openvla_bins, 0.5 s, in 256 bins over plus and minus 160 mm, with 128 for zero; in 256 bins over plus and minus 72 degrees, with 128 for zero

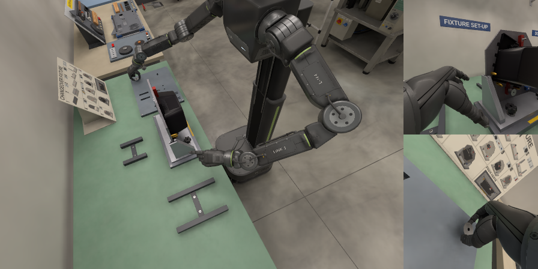R -447 -379 1283, 6 42 90, -95 29 -7, 15, tips 13 19 104, 13 56 105, 6 37 61, -8 34 54, -18 33 49. L 0 69 769, -48 -8 87, 87 -6 48, 61, tips 13 11 103, 13 -89 104, 6 -37 63, -8 -34 55, -18 -33 50. Base. Camera 1701, -11 -57 -82

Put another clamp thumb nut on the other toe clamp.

138 115 80 131 117 127 0 128 131 127 129 126 127 128 128 125 128 128 126 128 128 126 128 128 128 128 128 128 194 128 128 128 128 128 128 128 128 128 128 128 128 128 128 128 128 128 128
